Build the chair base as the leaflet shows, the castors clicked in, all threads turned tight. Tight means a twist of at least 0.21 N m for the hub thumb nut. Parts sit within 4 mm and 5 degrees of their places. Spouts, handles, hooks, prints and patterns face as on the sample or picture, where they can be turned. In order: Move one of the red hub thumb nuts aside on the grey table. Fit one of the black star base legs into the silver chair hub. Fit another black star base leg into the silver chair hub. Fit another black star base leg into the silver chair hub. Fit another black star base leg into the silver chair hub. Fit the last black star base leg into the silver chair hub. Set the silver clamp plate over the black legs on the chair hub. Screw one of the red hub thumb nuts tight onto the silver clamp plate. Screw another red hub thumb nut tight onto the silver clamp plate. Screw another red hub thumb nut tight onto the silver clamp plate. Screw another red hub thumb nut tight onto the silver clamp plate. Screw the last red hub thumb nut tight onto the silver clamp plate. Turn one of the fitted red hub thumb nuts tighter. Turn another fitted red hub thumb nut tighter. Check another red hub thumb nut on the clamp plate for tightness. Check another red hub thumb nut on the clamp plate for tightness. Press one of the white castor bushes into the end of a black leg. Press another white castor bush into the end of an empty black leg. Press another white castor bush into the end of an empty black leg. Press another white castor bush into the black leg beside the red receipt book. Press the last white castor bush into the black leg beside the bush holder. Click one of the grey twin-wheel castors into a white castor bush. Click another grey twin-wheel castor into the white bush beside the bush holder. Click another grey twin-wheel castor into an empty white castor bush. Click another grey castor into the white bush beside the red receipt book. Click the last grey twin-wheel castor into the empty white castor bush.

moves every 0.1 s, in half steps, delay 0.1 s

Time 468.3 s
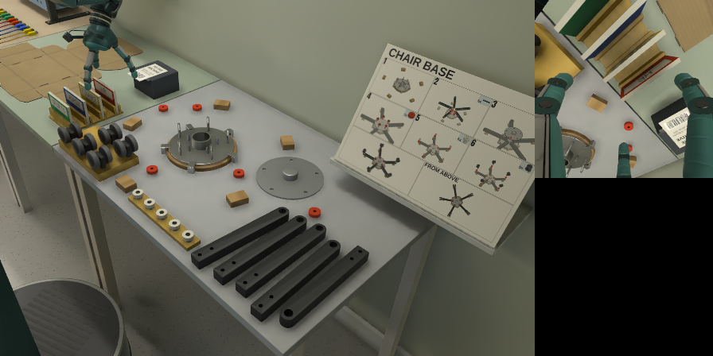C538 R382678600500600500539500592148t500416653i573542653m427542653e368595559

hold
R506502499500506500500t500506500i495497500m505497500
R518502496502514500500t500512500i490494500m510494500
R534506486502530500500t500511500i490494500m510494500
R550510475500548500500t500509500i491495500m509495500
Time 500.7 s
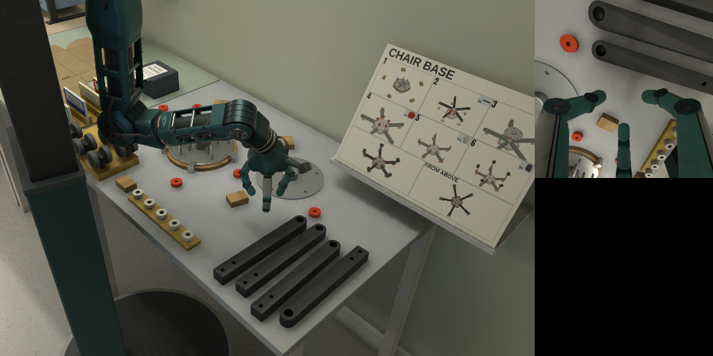C538 R509688471500600501413500451058t500463652i532519653m468519652e430644478

R502516399498536498500
R499528412498530500500
R498538445498520500500
R501540477
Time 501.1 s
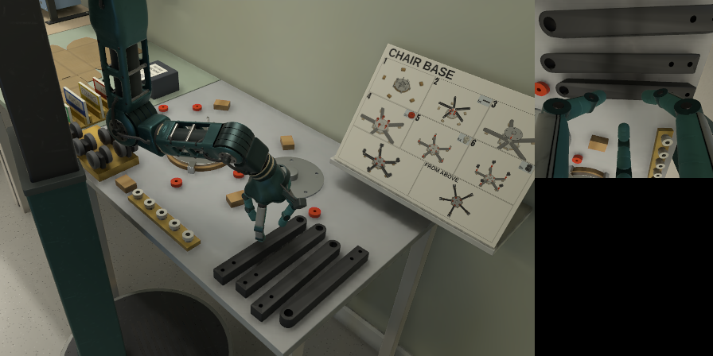C538 R509692451500600501403501474058t500463652i532519653m468519652e435644479

R499528496
R500510502498500500500
hold
hold
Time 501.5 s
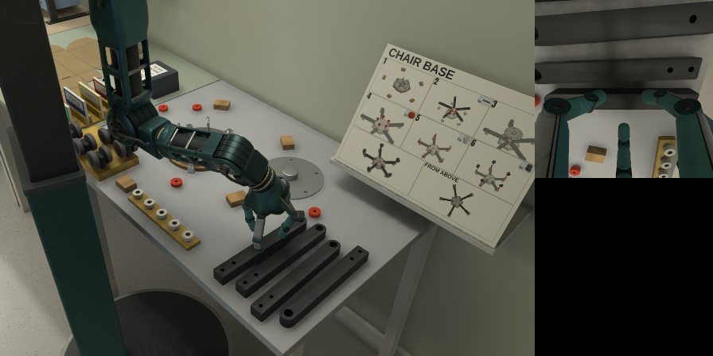C538 R509697450500600500403500476058t500463652i532519653m468519652e435644479

R500508500
R498520502
R499536504
R500544502
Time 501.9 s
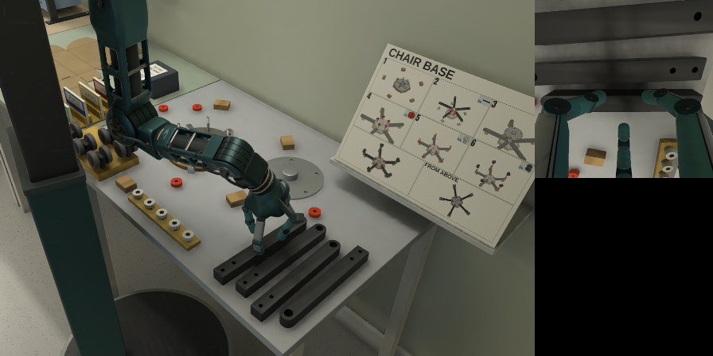C538 R509700451500600500403500475058t500463652i532519653m468519652e435644479

R500538500
R500526500
R500514500
hold
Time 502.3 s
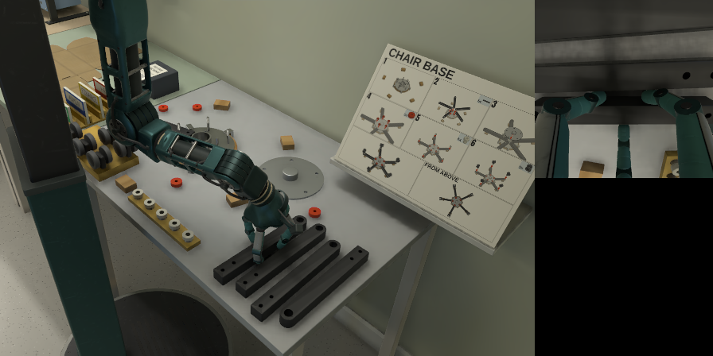C538 R509707451500600500403500475058t500463652i532519653m468519652e435644479

hold
hold
Rt500506500i495497500m505497500
Rt500511500i490494500m509495500
Rt500512500i489494500m510494500
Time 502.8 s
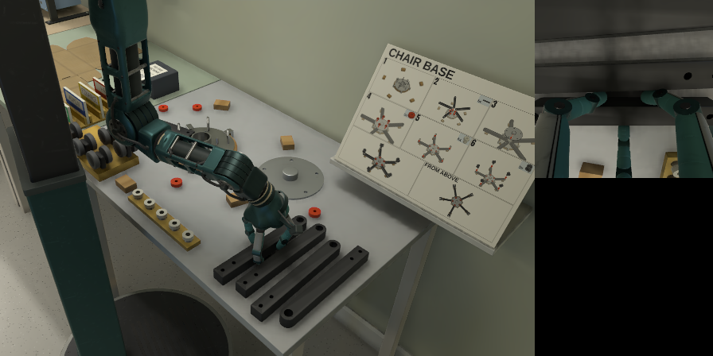C538 R509707451500600500403500475052t500466653i530517653m470517652e435644479

Rt500501499i498499499m502499499
Rt500503498i495497497m509495496
Rt500507496i489494494m515491493
Rt500509496i488494494m516491493
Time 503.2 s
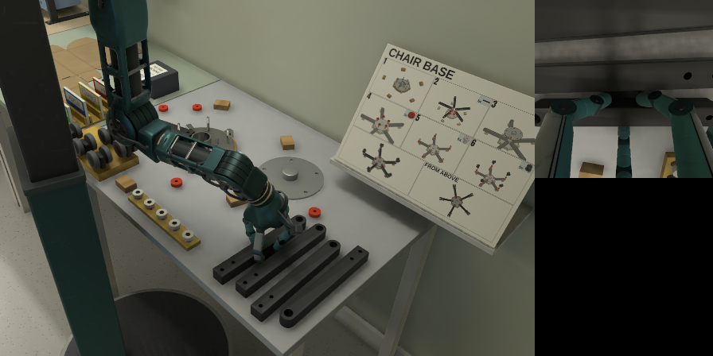C538 R509707451500600500403500475043t500472652i525514652m472516652e435644479

Ri489494495m515491494
hold
hold
R500482500
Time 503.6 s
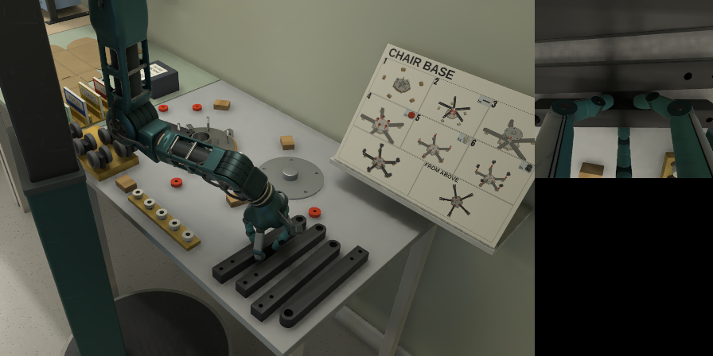C538 R509707451500600500403500475038t500475650i521512650m471517652e435644479

R500468502500496500500
R495464515498476500500
R489468533498454500500
R487474544498438500500
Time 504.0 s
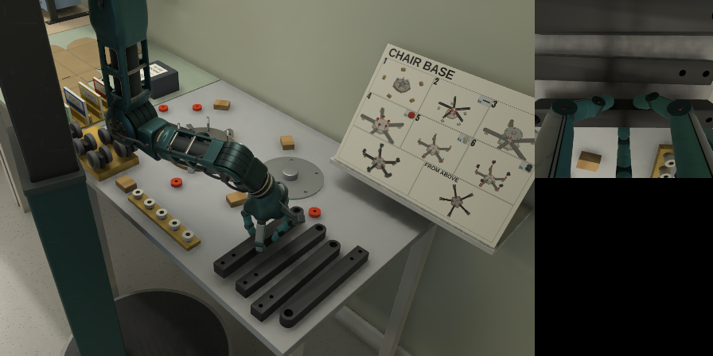C538 R508702453500600499407500464038t500475650i521512650m471517652e434644480

R486476546496432501500
R486478546496430501500
R486480546496430501500
R488480546496430501500
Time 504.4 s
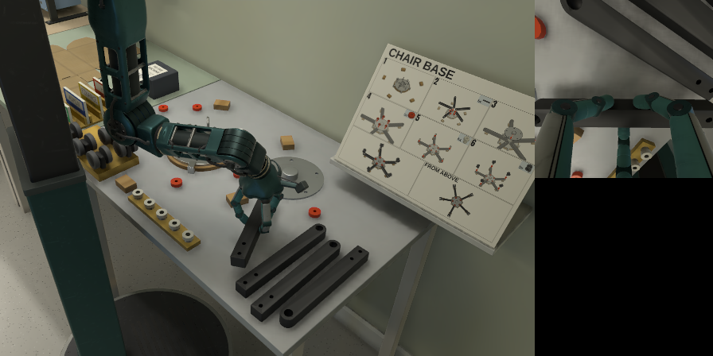C538 R505697463501600496435498424038t500475650i521512650m471517652e433644479

R489482543496432499500
R489484543493432497500
R489484543491432496500
R491484543490432492500
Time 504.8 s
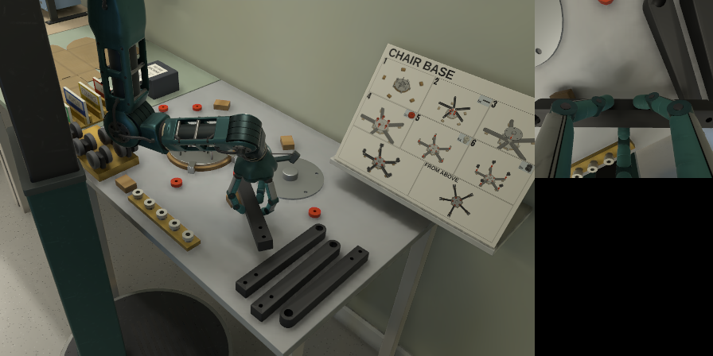C538 R503693472506600492481493402038t500475650i521512650m471517652e434644478

R493486541488432490500
R494488538485434487500
R494488538482436486500
R494490536482436484500
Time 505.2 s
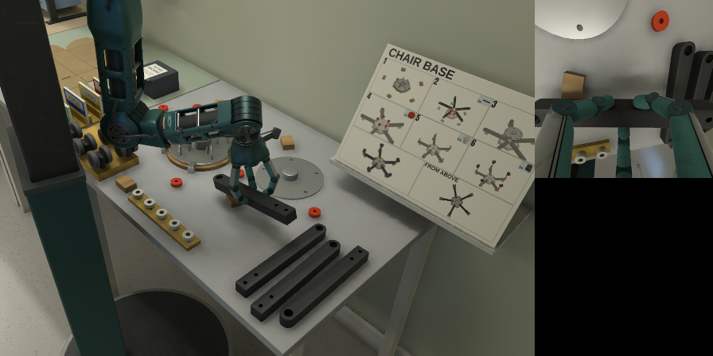C538 R502690481519597488529482406038t500475650i521512650m471517652e432644477

R495490534480436482500
R497492531480436482500
R499492531480436482500
R500494529478436482500
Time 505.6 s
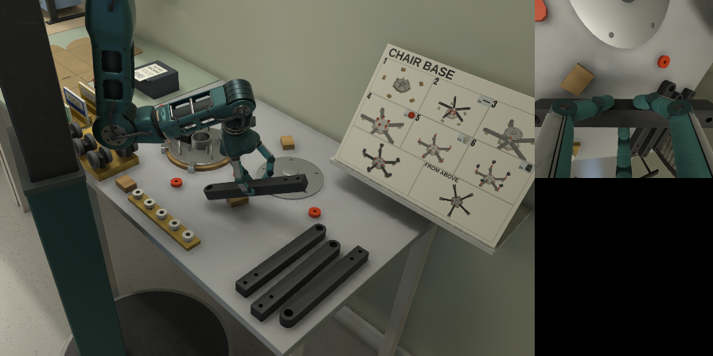C538 R501688488538591487565463433038t500475650i521512650m471517652e427643475

R502496528478436484500
R504498526480436486500
R504500526481436488500
R506500525479434488500
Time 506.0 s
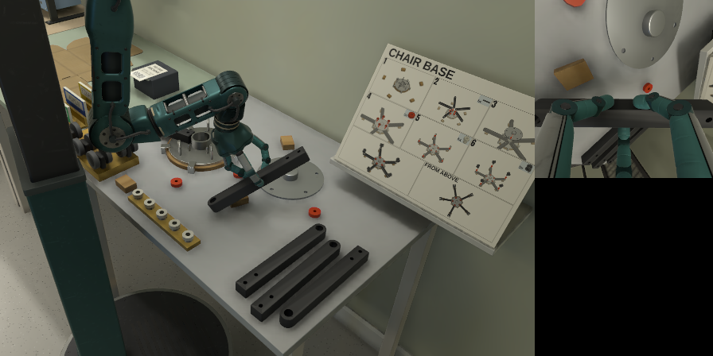C538 R502688494553585495582447476038t500475650i521512650m471517652e425643471

R508502527479434490500
R506508525482434494500
R506510525481432498500
R506510525482432500500
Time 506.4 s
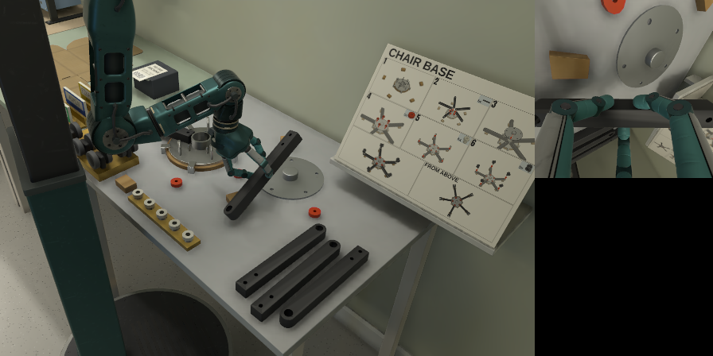C538 R504689500557582511578442524038t500475650i521512650m471517652e426643470

R507510529482432502500
R507508531480434502500
R505506532478434503500
R505504534479434505500
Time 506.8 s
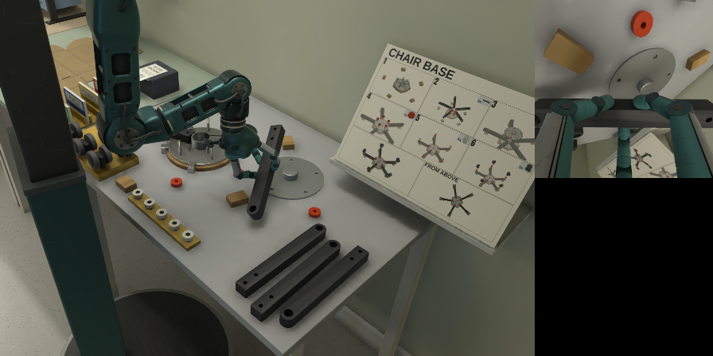C538 R505691506547585525556450566038t500475650i521512650m471517652e431643471

R504504536479434507500
R503500540479432507500
R504496544479432507500
R503494549479434507500
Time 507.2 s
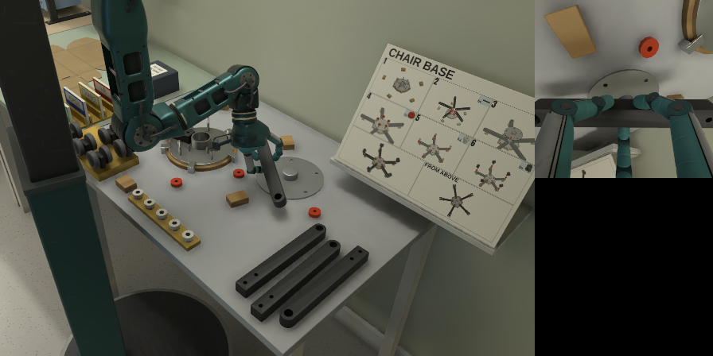C538 R506692514528591530517465592038t500475650i521512650m471517652e438644475

R502492553477434507500
R499488558477434509500
R496484562477436509500
R495484567479434507500
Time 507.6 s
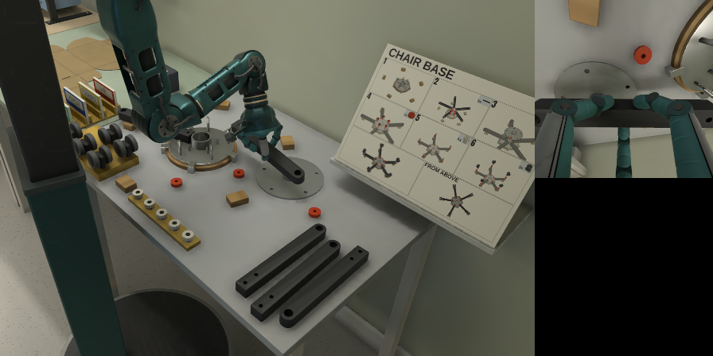C538 R505690526509597523473480594038t500475650i521512650m471517652e447644483

R493486571482432504500
R492488576484432502500
R491490580485434499500
R492494582487436497500
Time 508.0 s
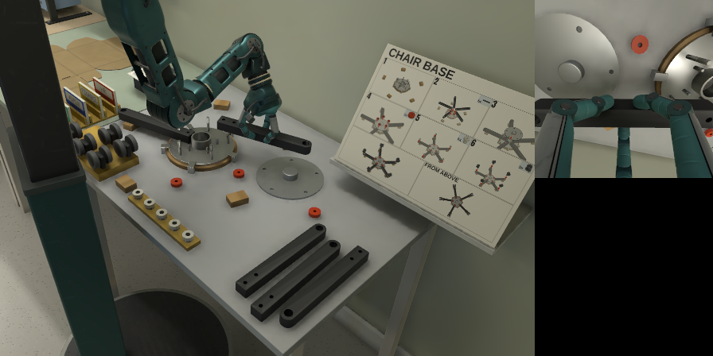C538 R503688541498599510431491572038t500475650i521512650m471517652e454641494

R491500578488438492500
R492502563492450492500
R494502544495466495500
R497500523500484498500
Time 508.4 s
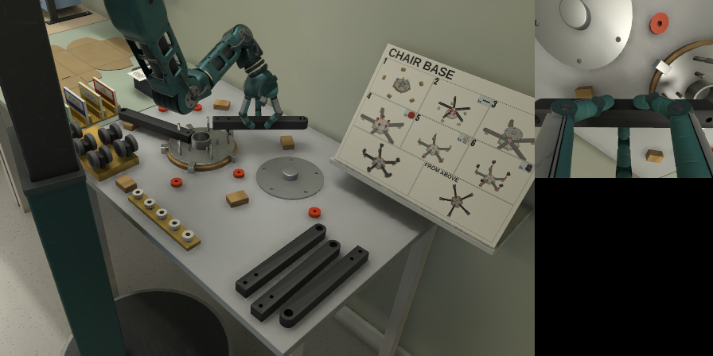C538 R502688556500600501408499539038t500475650i521512650m471517652e455638504

hold
R500498498502500500500
hold
hold
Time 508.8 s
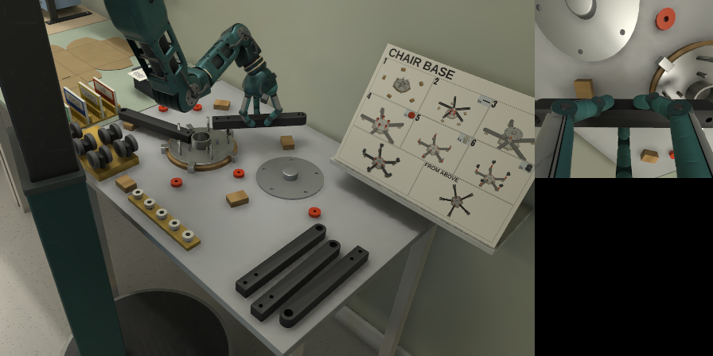C538 R502688558500600501406500534038t500475650i521512650m471517652e455638505

hold
R498506500
R498514500
R498520498
R498522498
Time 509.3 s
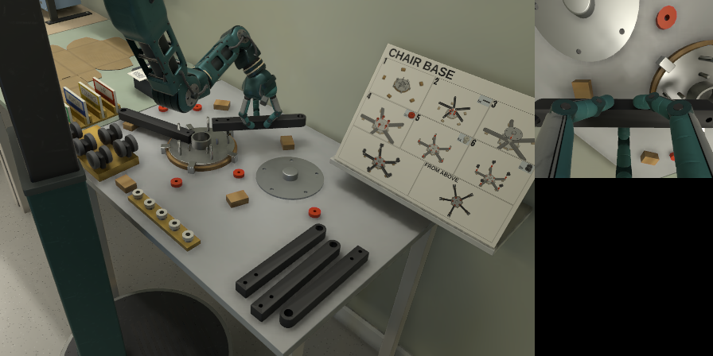C538 R501690558500600501406500534038t500475650i521512650m471517652e455638505

R500522500
R500522500
R500520500500500500500
R500516500
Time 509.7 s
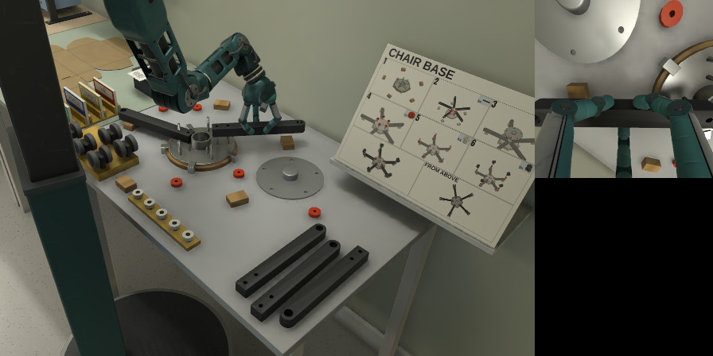C538 R501695558500600501406500534038t500475650i520512650m471517652e454638505

R500508500
hold
Rt500504499
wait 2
R502498500
R502496500
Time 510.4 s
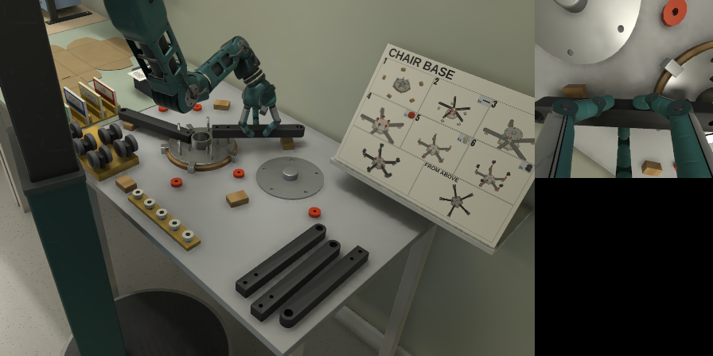C538 R501697558500600501406500534037t500476650i520512649m471517652e454638505

R502498500
R500502500
hold
hold
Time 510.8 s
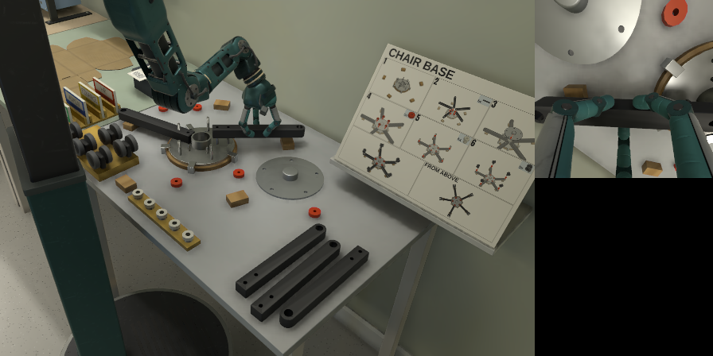C538 R501697558500600501406500534037t500476650i520512649m471517652e454638505

hold
R500496498499500496500
R498494498501500494500
R498492500502500491500
R498494500502500491500
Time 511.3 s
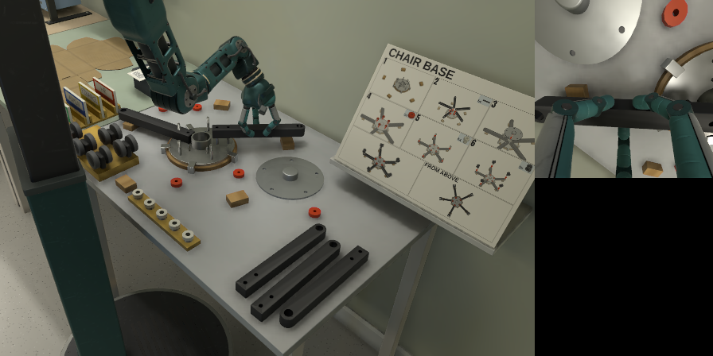C538 R501696558503600501406502534037t500476650i520511649m471517652e454638504

hold
R500500500
R500500500
hold
hold
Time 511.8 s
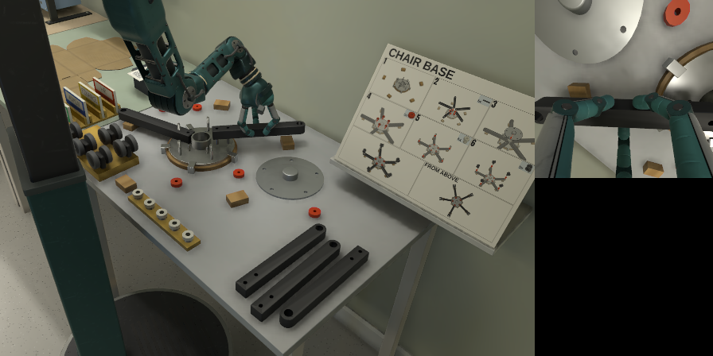C538 R501696558506600502406505534037t500476650i520511649m471517652e453639503

R500498498
hold
R502500498
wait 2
R500500500
R498502500
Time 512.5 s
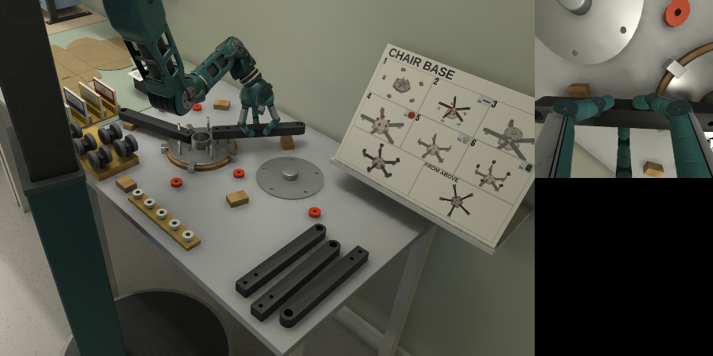C538 R501696558506600502406505535037t500476650i520511649m471517652e453639503

hold
R500500500
hold
hold
R500508500
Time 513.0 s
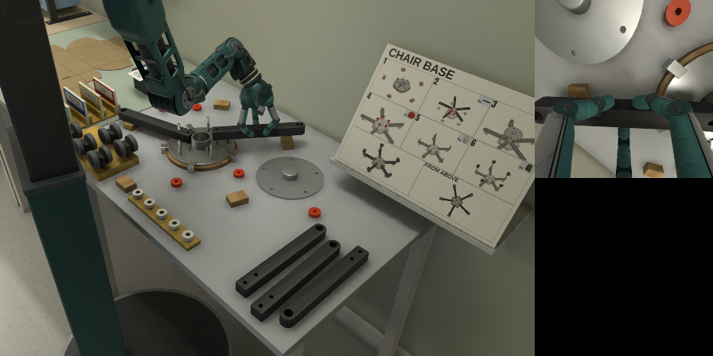C538 R501696558506600502406505535037t500476650i520511649m471517652e453639503

R500516500498498502500
R500520500
R500522500
R500520500
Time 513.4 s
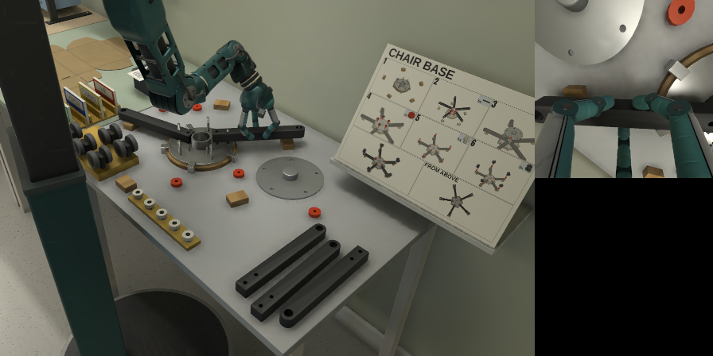C538 R501699558505600501406504534037t500476650i520511649m471517652e453639504

R500514500
hold
R500500498498500500500
hold
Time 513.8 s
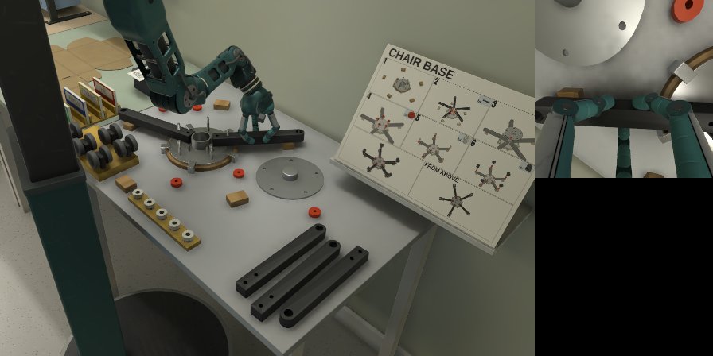C538 R501702558505600501406504534037t500476650i520511649m471517652e453638504

hold
R500502500m516491494
Rt500500499i498499500m512493496
Rt500493502i506504502m504498499
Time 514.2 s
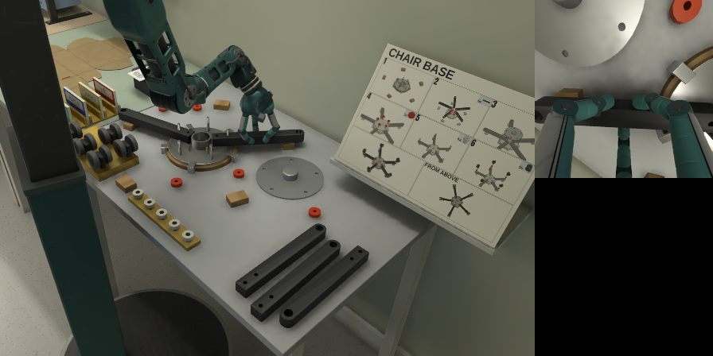C538 R501703558505600500406504534037t500476650i520511649m471517652e453638504

Rt500488502i512507503m498501500
Rt500488502i512507502m497502500
Rt500491501i509505501
Rt500497501i503502501
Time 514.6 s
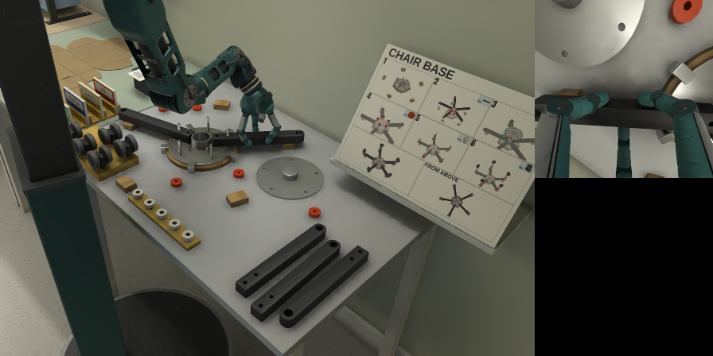C538 R501703558505600500406504534053t500465652i529517652m469518652e453638504

Rt500501500
hold
Rt500501500
R500496502
R500484500
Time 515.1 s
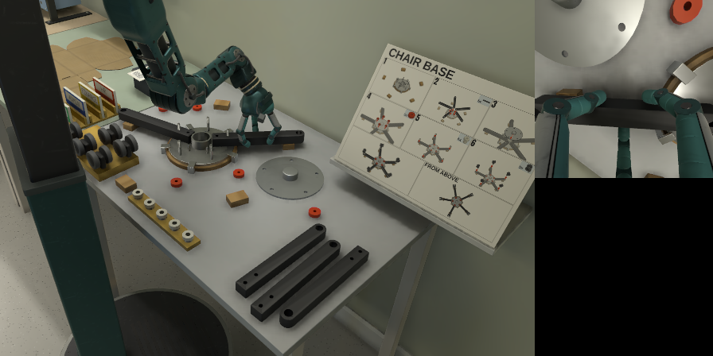C538 R501703558505600500406504534058t500463652i532519653m468519653e453638504

R500470500
R501448496
R502426491
R505422468500498502500
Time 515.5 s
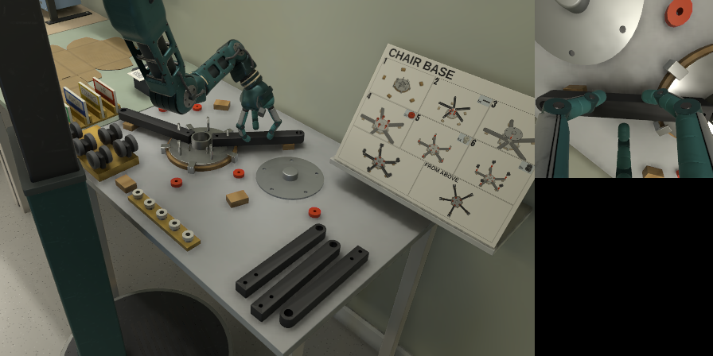C538 R501696558505600500406504534058t500463653i532519653m468519653e453638504

R509432441499498504500
R514458415499498504500m501500500
R515482404499498504500
R515498404499500504500
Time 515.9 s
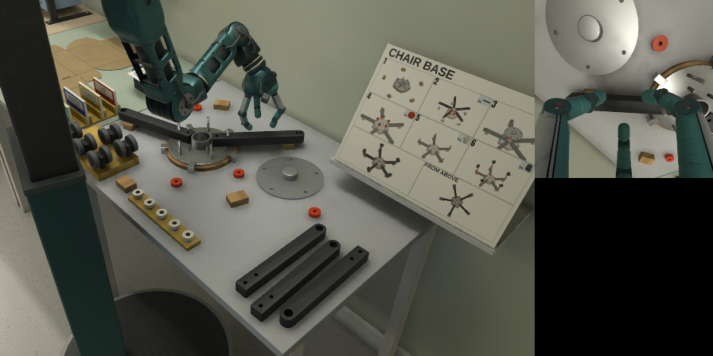C538 R503682547503600501405503533058t500463653i532519653m468519653e452641497

R514502417499502504500
R510512444
R504520472
R502516489
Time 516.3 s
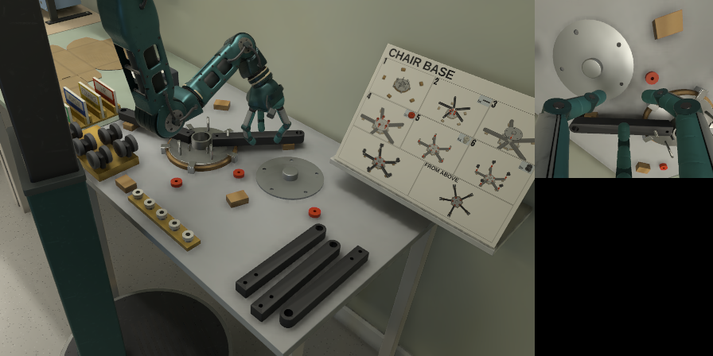C538 R506683529500600501406500533057t500463653i532519653m468518652e448643486

hold
hold
hold
B497500505
